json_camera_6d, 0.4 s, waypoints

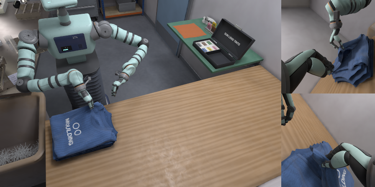R -294 80 1034, 8 76 64, 58 49 -65, 1, tips 13 30 106, 18 44 106, 4 44 107. L -171 7 1101, -29 94 19, 30 -10 95, 0, tips 12 -35 103, 19 -41 105, 3 -40 105. Base. Camera 985, 3 -66 -75
{"right": {"position": [-0.294, 0.080, 1.034], "rotation": [0.813, -0.421, 0.401, 0.577, 0.494, -0.650], "gripper": 0.001, "thumb": [0.013, 0.030, 0.106], "index": [0.018, 0.044, 0.106], "middle": [0.004, 0.044, 0.107]}, "left": {"position": [-0.171, 0.007, 1.101], "rotation": [-0.909, -0.331, 0.254, 0.301, -0.099, 0.948], "gripper": 0.000, "thumb": [0.012, -0.035, 0.103], "index": [0.019, -0.041, 0.105], "middle": [0.003, -0.040, 0.105]}, "base": [0.000, 0.000, 0.000]}

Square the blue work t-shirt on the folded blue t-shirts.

{"right": {"position": [-0.294, 0.079, 1.014], "rotation": [0.813, -0.418, 0.405, 0.576, 0.476, -0.665], "gripper": 0.000, "thumb": [0.019, 0.074, 0.080], "index": [0.015, 0.016, 0.090], "middle": [0.004, 0.027, 0.096]}, "left": {"position": [-0.171, 0.007, 1.101], "rotation": [-0.909, -0.331, 0.254, 0.301, -0.099, 0.948], "gripper": 0.000, "thumb": [0.012, -0.036, 0.102], "index": [0.019, -0.041, 0.105], "middle": [0.003, -0.040, 0.105]}, "base": [0.000, 0.000, 0.000]}
